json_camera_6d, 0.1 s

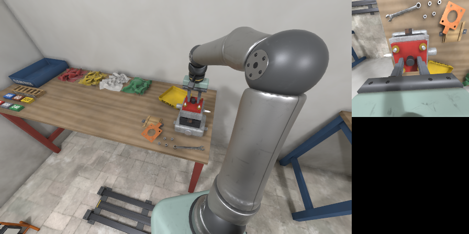R 90 -87 697, 0 67 75, -96 -20 17, 36. Head -10 48. Camera 680, 0 -66 -75
{"arm": {"position": [0.090, -0.087, 0.697], "rotation": [-0.263, 0.719, -0.644, -0.965, -0.196, 0.174], "gripper": 0.036}, "head": [-0.171, 0.844]}

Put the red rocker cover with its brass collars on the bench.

{"arm": {"position": [0.090, -0.086, 0.698], "rotation": [-0.261, 0.721, -0.642, -0.965, -0.195, 0.173], "gripper": 0.036}, "head": [-0.173, 0.844]}
